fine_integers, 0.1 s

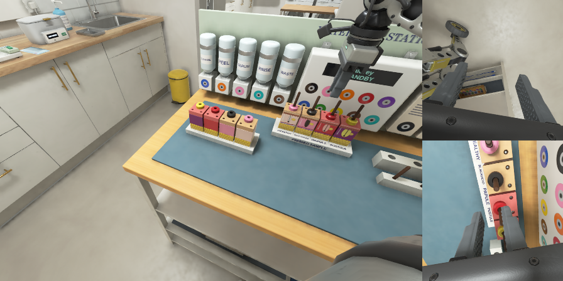R 414 -502 202, 0 0 -100, 74 -67 0, 24. L 201 419 254, 0 0 -100, 95 33 0, 64. Base. Head -20 45. Camera 117 -28 445, 67 -24 -71, -34 -94 0
41415,-50228,20209,28727,12713,62,2416,20059,41910,25443,18222,25564,-46,6443,0,0,0,-3492,7838

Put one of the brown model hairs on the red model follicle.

41441,-50196,20215,28742,12703,30,2416,20059,41906,25444,18223,25563,-45,6443,-1,-1,-34,-3471,7838
